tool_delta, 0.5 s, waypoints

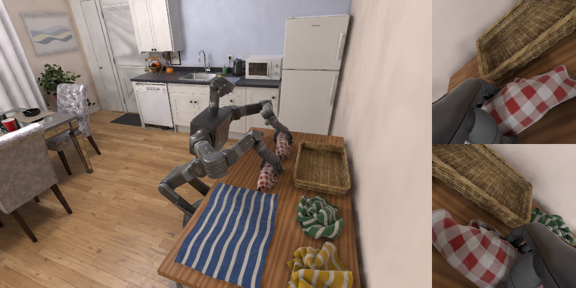R 256 756 1053, 0 100 0, 90 0 -44, 72, tips 16 -8 124, 21 79 125, 4 78 125, -13 76 122, -28 90 109. L 387 756 1367, 0 100 0, -94 0 33, 69, tips 16 -11 125, 21 -98 126, 4 -93 125, -12 -90 122, -28 -92 108. Base. Camera 1674, -3 48 88, 100 6 0

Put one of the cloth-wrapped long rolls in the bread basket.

R501499499500500500485t500513502i500493499m500499500r501497499l500500500 L499500500500500501485t500493500m500507500r500500500l500500500 B503496499
